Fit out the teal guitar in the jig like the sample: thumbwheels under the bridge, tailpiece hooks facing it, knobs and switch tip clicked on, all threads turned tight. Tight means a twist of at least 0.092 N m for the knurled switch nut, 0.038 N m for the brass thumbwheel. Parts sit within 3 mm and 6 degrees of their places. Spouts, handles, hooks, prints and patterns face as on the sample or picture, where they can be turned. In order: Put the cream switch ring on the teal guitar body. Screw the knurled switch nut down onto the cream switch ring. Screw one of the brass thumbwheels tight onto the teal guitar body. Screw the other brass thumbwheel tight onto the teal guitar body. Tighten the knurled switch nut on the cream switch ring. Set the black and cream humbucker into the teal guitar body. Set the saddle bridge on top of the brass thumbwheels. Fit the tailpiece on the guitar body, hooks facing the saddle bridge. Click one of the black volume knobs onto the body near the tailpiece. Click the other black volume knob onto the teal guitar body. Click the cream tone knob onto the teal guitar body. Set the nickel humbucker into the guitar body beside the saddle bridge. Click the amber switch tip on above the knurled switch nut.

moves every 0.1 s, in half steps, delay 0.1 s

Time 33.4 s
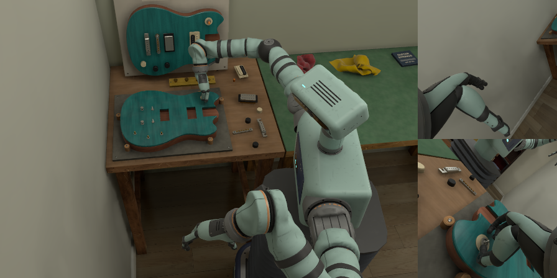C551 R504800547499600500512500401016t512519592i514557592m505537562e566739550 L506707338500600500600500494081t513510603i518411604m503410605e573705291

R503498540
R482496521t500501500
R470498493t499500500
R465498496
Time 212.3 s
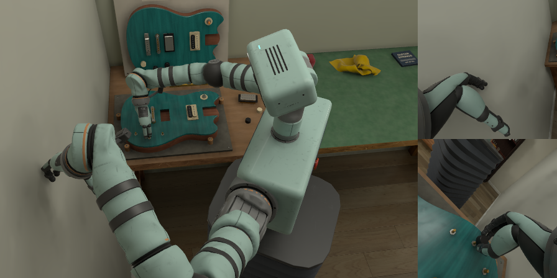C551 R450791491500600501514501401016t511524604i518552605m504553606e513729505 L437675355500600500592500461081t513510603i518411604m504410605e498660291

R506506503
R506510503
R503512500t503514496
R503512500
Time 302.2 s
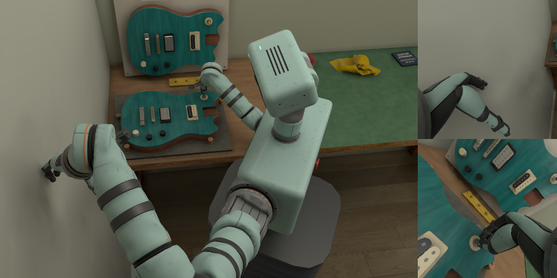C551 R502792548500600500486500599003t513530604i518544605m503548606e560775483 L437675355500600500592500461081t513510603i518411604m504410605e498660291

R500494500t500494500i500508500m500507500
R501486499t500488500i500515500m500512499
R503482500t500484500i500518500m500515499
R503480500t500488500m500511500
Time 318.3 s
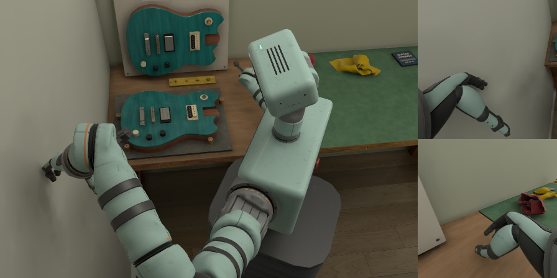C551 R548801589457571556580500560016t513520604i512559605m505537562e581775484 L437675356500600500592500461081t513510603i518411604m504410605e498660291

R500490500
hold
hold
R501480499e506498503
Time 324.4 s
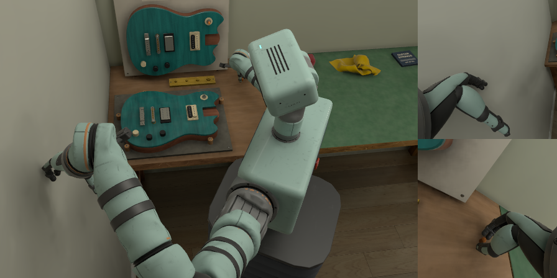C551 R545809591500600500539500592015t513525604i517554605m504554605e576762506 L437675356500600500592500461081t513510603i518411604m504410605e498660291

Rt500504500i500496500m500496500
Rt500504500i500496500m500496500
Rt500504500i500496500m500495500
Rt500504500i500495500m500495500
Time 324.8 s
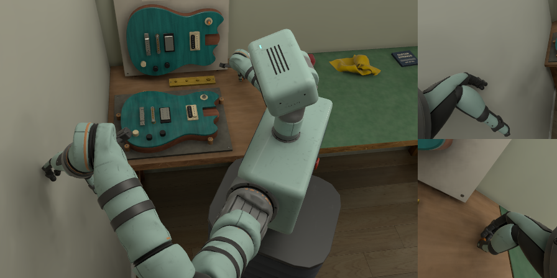C551 R545809591500600500539500592007t513530604i517549605m504549605e576762506 L437675356500600500592500461081t513510603i518411604m504410605e498660291

Rt500499500i500495500m500497500
Rt500502500i500499500m500499500
R501494499t500507498i500498499m500499499
R501478499t501512496i500496498m500498498
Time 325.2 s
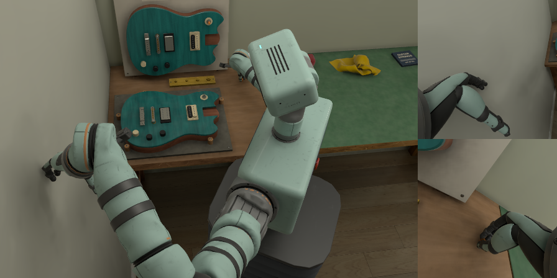C551 R545809591500600500539500592005t513529605i517547606m504547606e576762506 L437675356500600500592500461081t513510603i518411604m504410605e498660291

R501456496e511498503
R503434489t500508497i500495498m500496498
R501420482i500494498
R494410475t500508497m500495498
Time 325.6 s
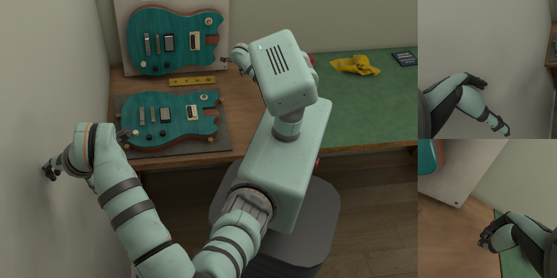C551 R546798589500600500539500592002t513532604i518547605m503547605e578763506 L437675356500600500592500461081t513510603i518411604m504410605e498660291

R484412465t500510497i499493498
R463434452500498500500m501495498
R442462439i499495498
R431482436m501494498e449520469
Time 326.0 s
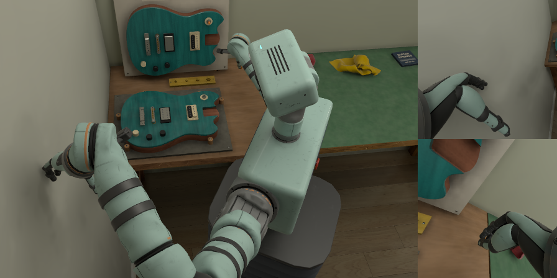C551 R540783580499600500538500592001t514533604i518545605m503547605e573765503 L437675356500600500592500461081t513510603i518411604m504410605e499660291

R425494436e448516468
R424498435e445516465
R425498434500498500500t499507498i500497499m500495498
R426498435
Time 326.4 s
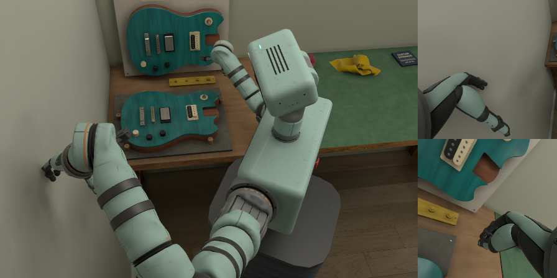C551 R523782566500600500538500592001t514533604i518545605m503547606e562769496 L437675356500600500592500461081t513510603i518411604m504410605e498660291

R426496435
R428498436
R432504441e456502468
R458524460
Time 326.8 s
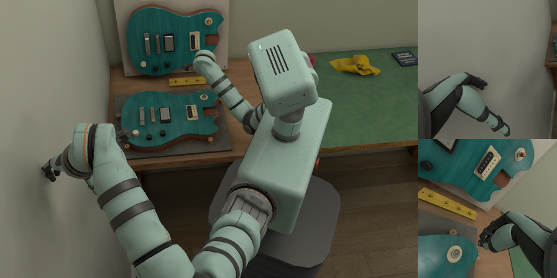C551 R506782552500600501538499593001t513533605i518545605m503547606e549771487 L437675356500600500592500461081t513510603i518411604m504410605e498660291

R483542483
R499530496
hold
hold
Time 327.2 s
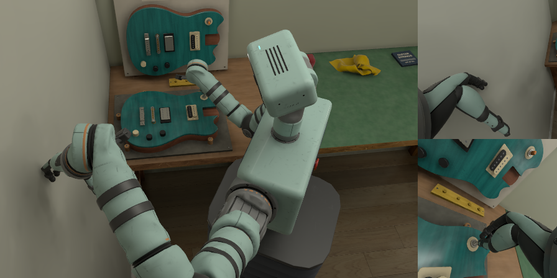C551 R502789548500600501538499593001t513533605i518545605m503547606e548772484 L437675356500600500592500461081t513510603i518411604m504410605e499660291

hold
R501498501t499509497i499496498m501494497
R501502504t500512495i499494497m501493496
R503508503
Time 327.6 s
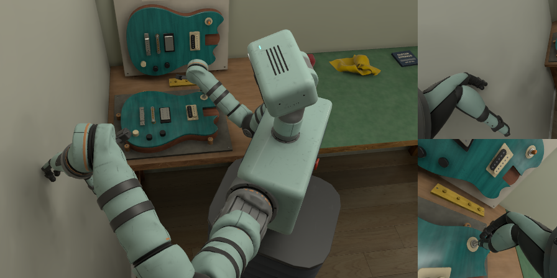C551 R502789548500600500538500593001t513533604i518545605m503547606e548772484 L437675356500600500592500461081t513510603i518411604m504410605e499660291

R504512501t500513495i499493497
R503514500i499494498m501492497
R503512500
R503508500i499493497
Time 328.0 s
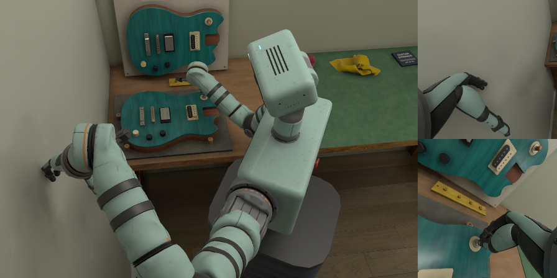C551 R502792549500600500538500593000t514533604i517545605m503547605e549773484 L437675356500600500592500461081t513510603i518411604m504410605e498660291

Rt500515495i499492497m501491496
R501504501t500516493i499491496m501491495
Ri500492497
Rm500491496
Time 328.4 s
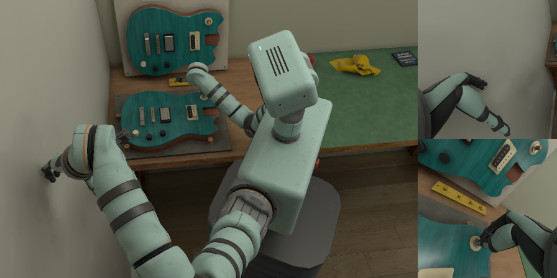C551 R502792549500600501538499593000t513533604i517544604m504547606e550773484 L437675355500600500592500461081t513510603i518411604m504410605e498660291

R501504501
R499504501
Rt500515494m501490495
hold
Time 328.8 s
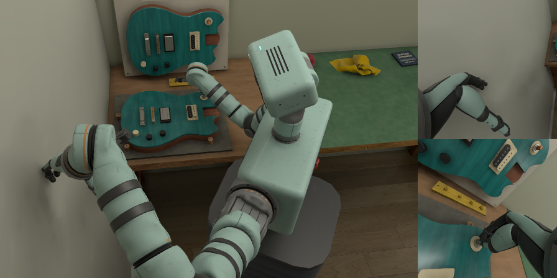C551 R502792549500600501538500593000t514535603i518544605m503547606e550773484 L437675355500600500592500461081t513510603i518411604m504410605e498660291

hold
R501502499t499512496i499495498m501491496
R500502497t498511496i499496498
Rt498510497i499497499
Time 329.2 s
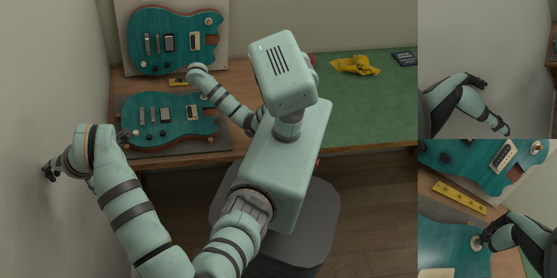C551 R502792549500600501538500593000t514535604i518542604m503548606e550773484 L437675355500600500592500461081t513510603i518411604m504410605e498660291

Rt499509497
Ri499498499m500491496
hold
Ri500503500
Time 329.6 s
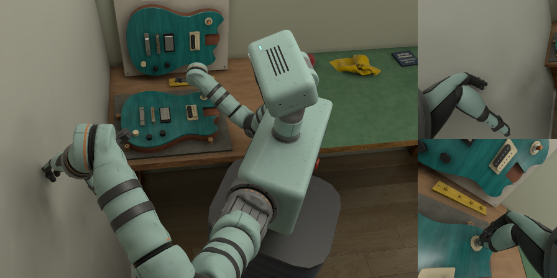C551 R502792548500600501538500593000t513534604i517543604m503548606e549773484 L437675355500600500592500461081t513510603i518411604m504410605e498660291

Rm501494497
Rt499508496
Rt499507497i500503500
Ri500504501
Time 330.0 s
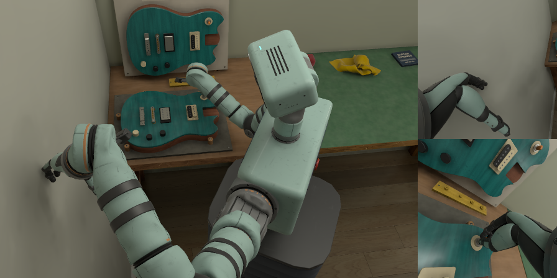C551 R501792548500600501538500593000t513536603i518546604m502549606e549773484 L437675355500600500592500461081t513510603i518411604m504410605e498660291

Ri500505501
Rt498505498i499506501
hold
Ri500500501m501496498
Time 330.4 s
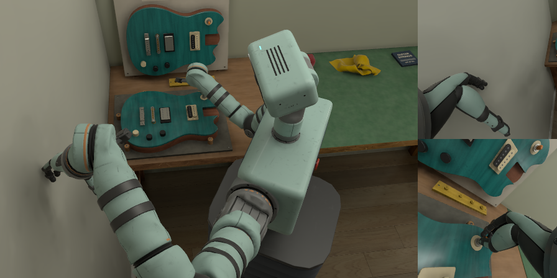C551 R502792548500600501538500593001t513536603i518551605m503549606e549773484 L437675355500600500592500461081t513510603i518411604m504410605e498660291

Ri501497500
Ri501497500
Ri500497499m500495498
Ri500497499
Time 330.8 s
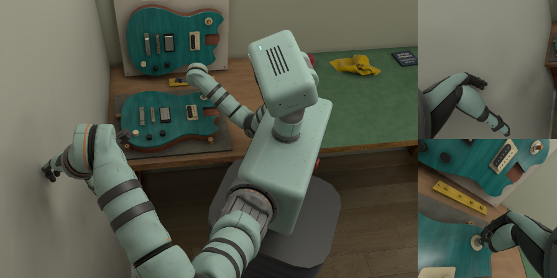C551 R502792548500600501538500593001t513536603i518551606m503550606e549773484 L437675355500600500592500461081t513510603i518411604m504410605e498660291

Ri500496499m500496499
R501500499
R500500497
hold
hold
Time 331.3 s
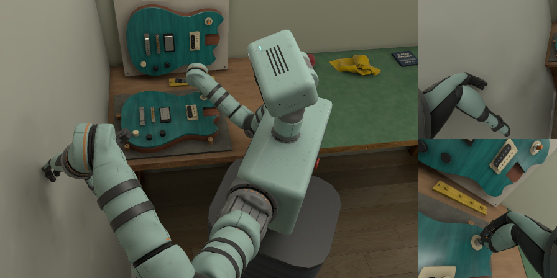C551 R501792548500600501538500593000t513537603i519549605m502551606e549773483 L437675355500600500592500461081t513510603i518411604m504410605e498660291

Rt497493501i500503500m500503500
Rt498494501i499503500
Rt499492502
Rt499491502i499503500m501503500
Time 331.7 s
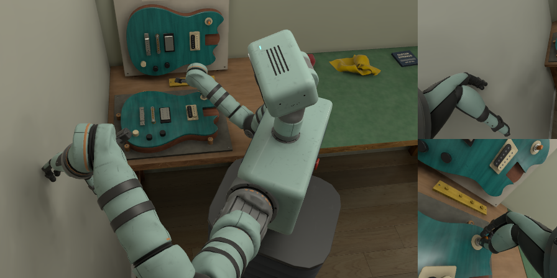C551 R501793548500600500538500593006t511533603i518550605m502553606e549773483 L437675356500600500592500461081t513510603i518411604m504410605e498660291

Rt499492501i499503500m501503500
Ri500503500
Rt499495500i501503500m500503500
Rt499494500i501503500
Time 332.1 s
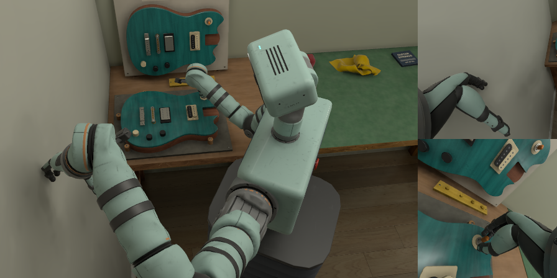C551 R501793548500600500538500593018t510525605i517554605m503556607e549773483 L437675356500600500592500461081t513510603i518411604m504410605e498660291

Rt499494500i500503500m500503500
Rt499494500i500503500m501503500
Rt499494499i499503500m501503499
Rt499494499i500504500m501503499
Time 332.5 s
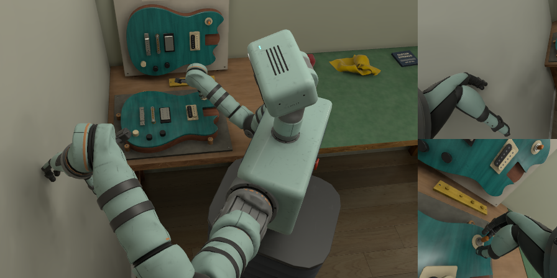C551 R501793548500600500538500593027t509518605i518557605m503559607e549773483 L437675356500600500592500461081t513510603i518411604m504410605e498660291

Rt499495499i500504500m500503499
Ri500504500m500503500
Ri500504500m500504500
R504498499i500504500m500504500
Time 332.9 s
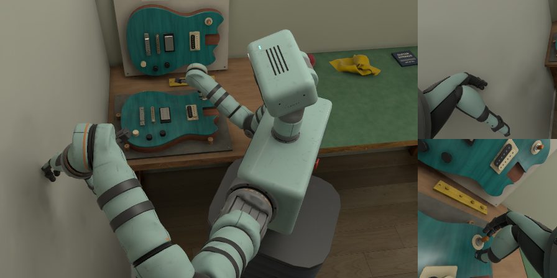C551 R501793548500600500538500593037t508513604i518561605m503563606e549773483 L437675356500600500592500461081t513510603i518411604m504410605e498660291

Ri500504500
hold
hold
hold
R503486500
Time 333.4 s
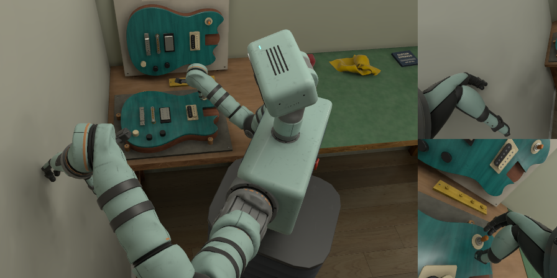C551 R501793548500600500538500593042t508512604i518566605m503566606e550773483 L437675356500600500592500461081t513510603i518411604m504410605e498660291

R503476500
R501474501
R501476499e496496504
R503484492e499500499
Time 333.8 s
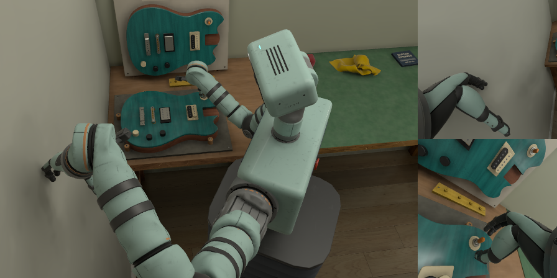C551 R501789548500600500538500593042t508512604i518566605m503566606e548773483 L437675356500600500592500461081t513510603i518411604m504410605e498660291

R503492483
R501498479
R501500479
R503500483
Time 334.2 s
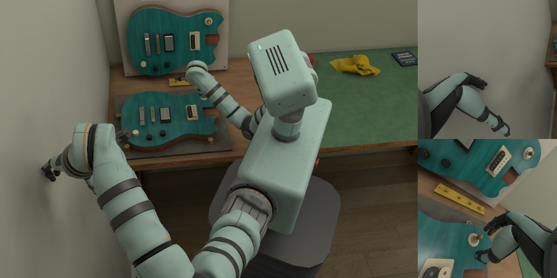C551 R501788545500600500538500593042t508512604i518566605m503566606e548773481 L437675356500600500592500461081t513510603i518411604m504410605e498660291

R504498490
hold
hold
hold
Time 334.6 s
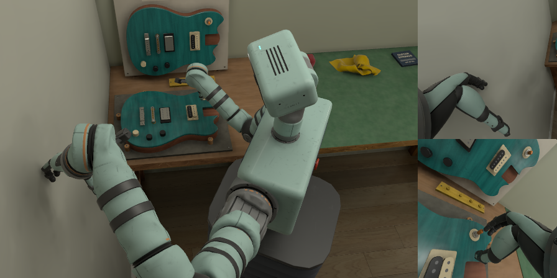C551 R502788542500600500538500593042t508512604i518566605m503566606e548774479 L437675356500600500592500461081t513510603i518411604m504410605e498660291

R500500500
R500504500
R503504500
R503504500
R501502499
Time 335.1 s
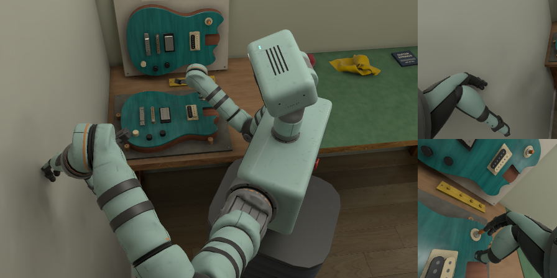C551 R501789542500600500538500593042t508512604i518566605m503566606e548774479 L437675356500600500592500461081t513510603i518411604m504410605e498660291

R501500499
R501502499
hold
R503504500i500499500
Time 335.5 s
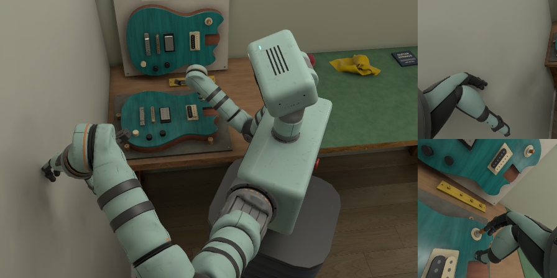C551 R501789542500600501538499593042t508512604i518567605m503566606e548774479 L437675355500600500592500461081t513510603i518411604m504410605e498660291

hold
hold
R501502501
R501500501
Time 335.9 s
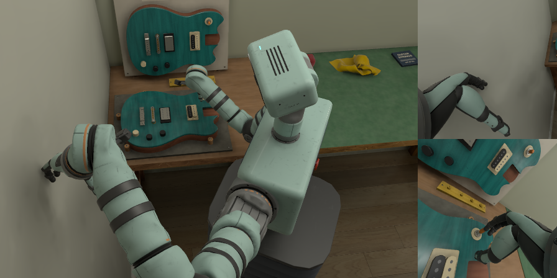C551 R501789542500600501538499593043t508512604i518568605m503566606e548774479 L437675355500600500592500461081t513510603i518411604m504410605e498660291

R503496500
R503492500
R503492497
R503496494
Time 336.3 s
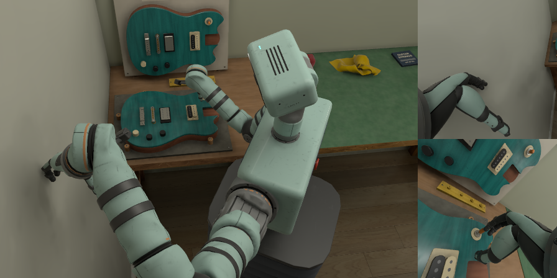C551 R501789542500600501538500593042t508512604i518567605m503566606e548774479 L437675356500600500592500461081t513510603i518411604m504410605e498660291

hold
R503500497
R503502497
R503504500
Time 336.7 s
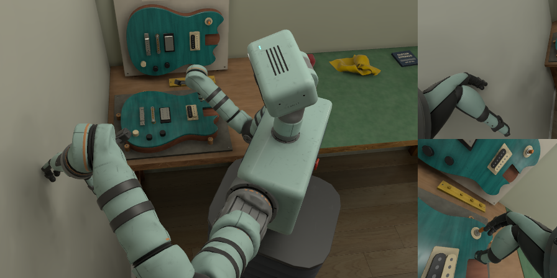C551 R501789541500600500538500593042t508512604i518567605m503566606e548774478 L437675355500600500592500461081t513510603i518411604m504410605e498660291

R501504501
R503502500
hold
hold
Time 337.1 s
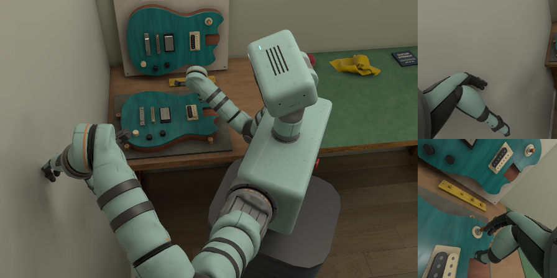C551 R501790541500600501538500593042t508512604i518566605m503566606e548774478 L437675355500600500592500461081t513510603i518411604m504410605e498660291

hold
hold
R503494503
R503490503
R503490503
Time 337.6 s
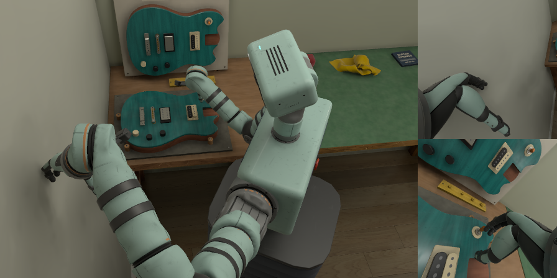C551 R501790541500600500538500593042t508512604i518566605m503566606e548774478 L437675355500600500592500461081t513510603i518411604m504410605e498660291

R501490504
R501492507
R501496510
hold
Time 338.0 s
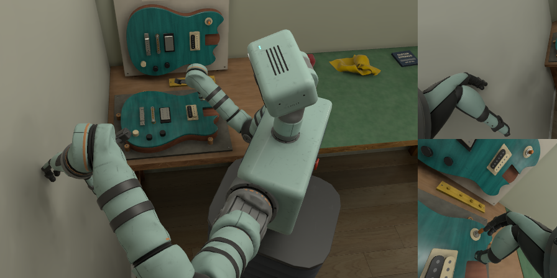C551 R501788542500600500538500593042t508512604i518566605m503566606e547774478 L437675356500600500592500461081t513510603i518411604m504410605e498660291

hold
hold
R503498503
R504500504
R504502504
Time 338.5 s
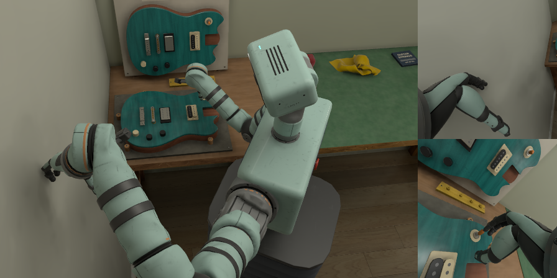C551 R501789543500600500538500593042t508512604i518566605m503566606e547774479 L437675356500600500592500461081t513510603i518411604m504410605e498660291

R504504501
R503502500
R503502500
hold
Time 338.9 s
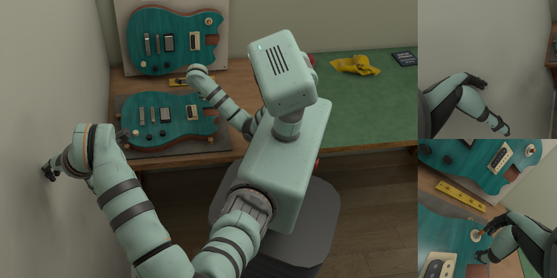C551 R502790543500600500538500593042t508512604i518566605m503566606e548774479 L437675356500600500592500461081t513510603i518411604m504410605e498660291

hold
hold
R501500499
R500500497
R500500497
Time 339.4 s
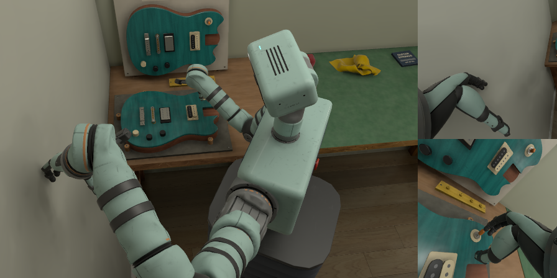C551 R502790543500600501538499593042t508512604i518567605m503566606e548774479 L437675355500600500592500461081t513510603i518411604m504410605e498660291

R500500497
R500502494e506500503
Re506500503
hold
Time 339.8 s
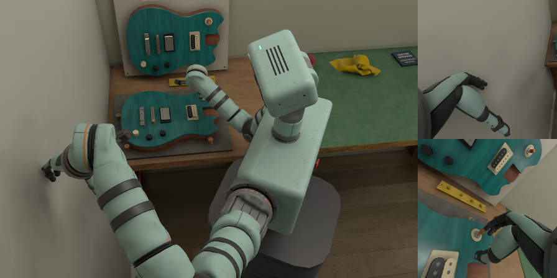C551 R501790542500600501538499593044t508512604i518570605m503566606e549774479 L437675355500600500592500461081t513510603i518411604m504410605e498660291

hold
R500500497
R501500496
R501498496
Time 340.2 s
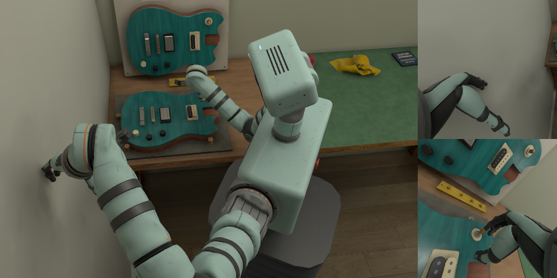C551 R501790542500600501538499593044t508512604i518570605m503566606e549774479 L437675356500600500592500461081t513510603i518411604m504410605e498660291

R500496497
R501492499
R503488500
hold
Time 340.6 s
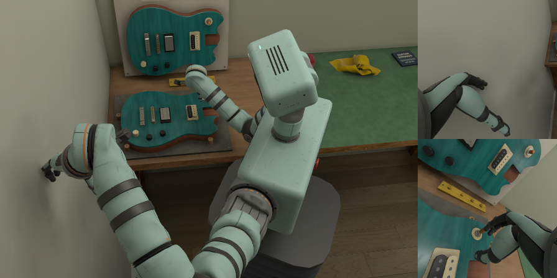C551 R501789542500600501538499593042t508512604i518567605m503566606e548774479 L437675356500600500592500461081t513510603i518411604m504410605e498660291

hold
hold
R503496503t505505501i500495500m500494500
R504494507
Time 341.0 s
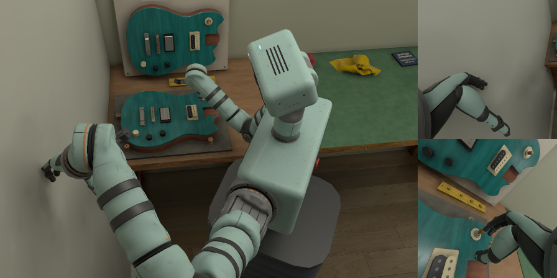C551 R501788542500600500538500593042t508512604i518566605m503566606e548774479 L437675356500600500592500461081t513510603i518411604m504410605e498660291

R506494508i500495500
R507496507t502505500i500495500m500496500
R506498506i500497499m500498499
R504498507t501514497i500491498m500494498
